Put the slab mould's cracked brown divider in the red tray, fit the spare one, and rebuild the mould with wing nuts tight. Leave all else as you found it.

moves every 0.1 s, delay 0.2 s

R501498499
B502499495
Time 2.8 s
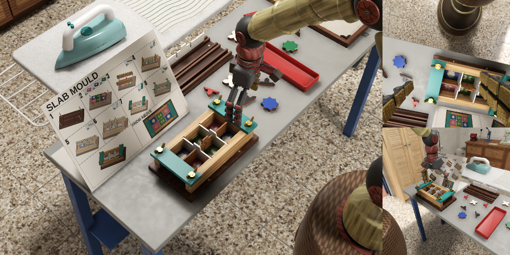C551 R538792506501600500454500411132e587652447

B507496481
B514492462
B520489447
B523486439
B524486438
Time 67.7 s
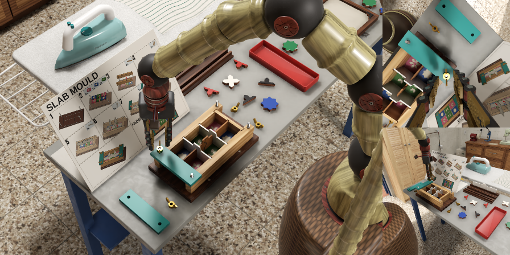C551 R478805486500600500400500497032e550665456

hold
R502506500
R502513499500501500500
R502517499
R502515499500500500468
R502508500
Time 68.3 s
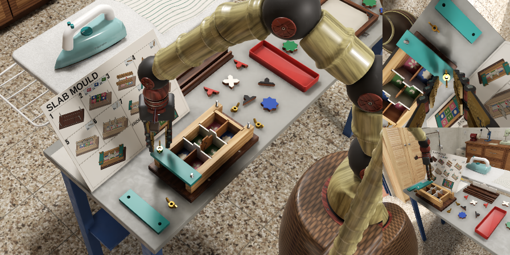C551 R478809485500600500400500498032e548667457

R502501500500500501500
hold
hold
hold
hold
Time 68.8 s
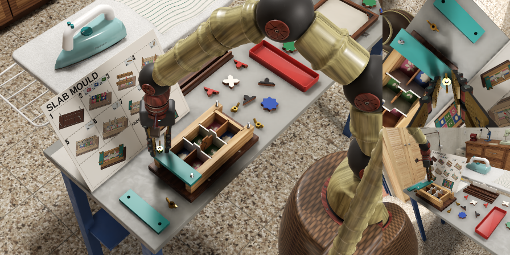C551 R479813485500600500400500498021e547668458

hold
hold
hold
R501497500
R501492500
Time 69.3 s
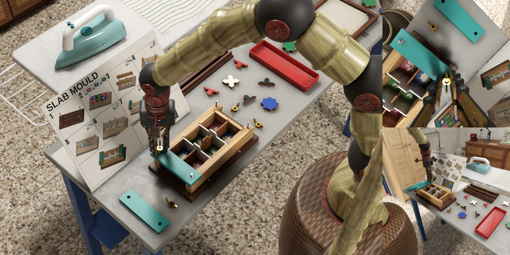C551 R478813485500600500400500498015e547668458

R501485499500498500500
R500482497500488500500
R498483492500476500500
R491490480500465500500
R484498469500459500500
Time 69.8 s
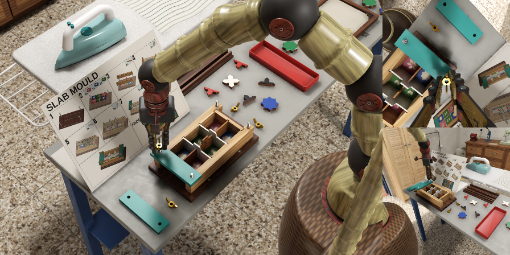C551 R478808485500600500400500492015e549666457

R482508467500459500500
R485517472500464500500
R492531483500479501500
R498544492500492501500
R501549498
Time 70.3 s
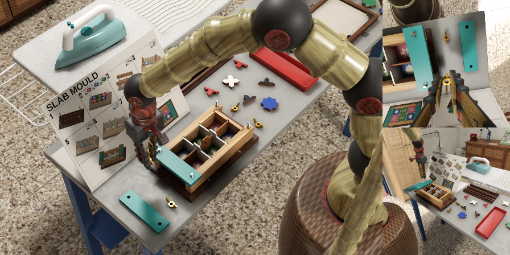C551 R470810471501600500428501431015e544668451

R501545500
R502533500
R502520500500501501500
R502507500
hold
